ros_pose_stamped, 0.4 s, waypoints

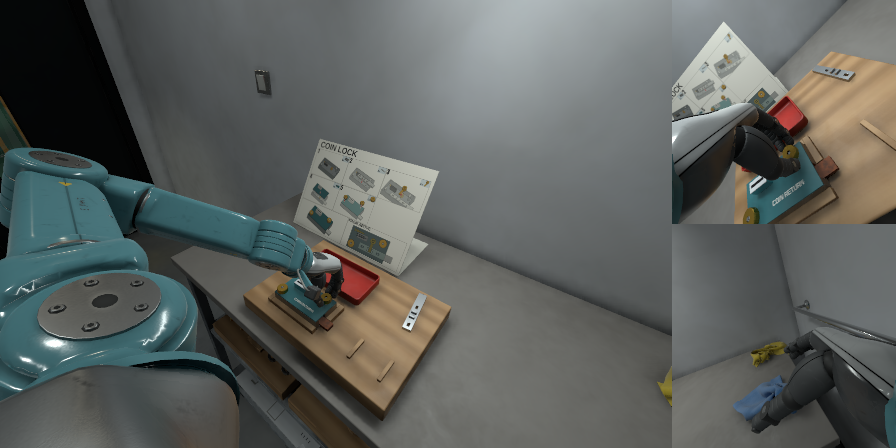R 425 -269 226, 36 77 -53, 92 -38 6, 96, tips 15 -12 123, 21 106 124, 4 106 125. L 362 445 87, 0 0 -100, -96 -27 0, 20, tips 15 -29 125, 24 -64 125, 6 -65 125. Base. Head 55 34. Camera 124 72 570, 48 68 -55, 82 -58 0
right_pose: {position: {x: 0.4250, y: -0.2693, z: 0.2264}, orientation: {x: -0.718, y: -0.498, z: -0.419, w: 0.246}}
right_gripper: {position: 0.0960}
right_thumb: {thumb_x: 0.0150, thumb_y: -0.0120, thumb_z: 0.1231}
right_index: {index_x: 0.0212, index_y: 0.1056, index_z: 0.1243}
right_middle: {middle_x: 0.0040, middle_y: 0.1063, middle_z: 0.1253}
left_pose: {position: {x: 0.3615, y: 0.4452, z: 0.0866}, orientation: {x: 0.797, y: -0.605, z: 0.002, w: 0.000}}
left_gripper: {position: 0.0203}
left_thumb: {thumb_x: 0.0152, thumb_y: -0.0291, thumb_z: 0.1247}
left_index: {index_x: 0.0238, index_y: -0.0640, index_z: 0.1253}
left_middle: {middle_x: 0.0064, middle_y: -0.0648, middle_z: 0.1251}
base: {forward: 0.0000, left: 0.0000, turn_left: 0.000}
head: {pan: 0.953, tilt: 0.588}

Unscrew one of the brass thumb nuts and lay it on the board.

left_pose: {position: {x: 0.3620, y: 0.4450, z: 0.0875}, orientation: {x: 0.921, y: -0.389, z: -0.001, w: 0.001}}
left_gripper: {position: 0.0031}
left_thumb: {thumb_x: 0.0163, thumb_y: -0.0416, thumb_z: 0.1211}
left_index: {index_x: 0.0228, index_y: -0.0582, index_z: 0.1238}
left_middle: {middle_x: 0.0061, middle_y: -0.0597, middle_z: 0.1233}
head: {pan: 0.952, tilt: 0.588}
